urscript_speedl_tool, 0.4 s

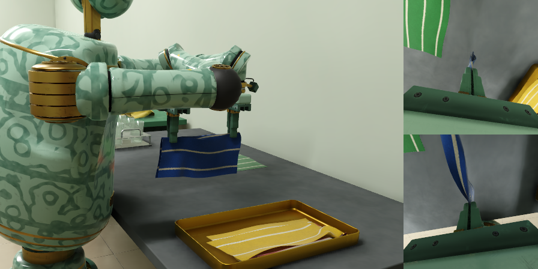R -74 245 1159, -2 100 0, 48 1 -88, 2. L 96 246 1253, -1 100 1, 49 1 -87, 2. Base. Camera 400, 1 20 98, 100 -3 0

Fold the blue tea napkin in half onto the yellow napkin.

speedl(in_tool([0.000, -0.001, 0.000, 0.00, 0.00, 0.00]), a=5) # right
rq_move(247) # right
speedl(in_tool([0.000, -0.001, 0.000, 0.00, 0.00, 0.00]), a=5) # left
rq_move(247) # left
set_base([0.044, -0.144, 0.000])
